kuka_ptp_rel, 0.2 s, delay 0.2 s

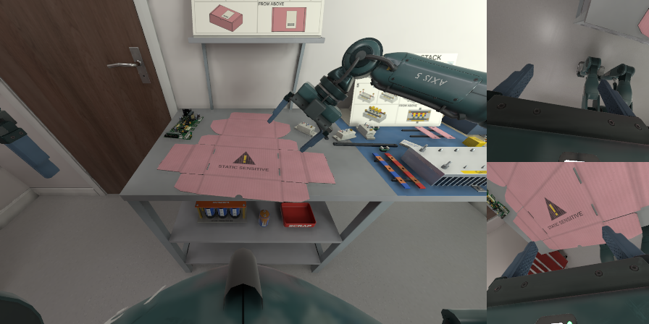R joints 101 47 -88 94 -64 73 -105, 500 -124 941, 8 52 -85, -44 -75 -50, 110. L joints 12 108 13 118 118 -102 31, 307 387 992, 0 0 -100, 0 -100 0, 110. Torso joints 247. Base. Head 0 42. Camera 113 0 1182, 74 0 -67, 0 -100 0

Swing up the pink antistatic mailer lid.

R: PTP_REL {A1 1.83, A2 0.04, A3 -1.80, A4 -0.36, A5 -5.85, A6 3.79, A7 -5.07}
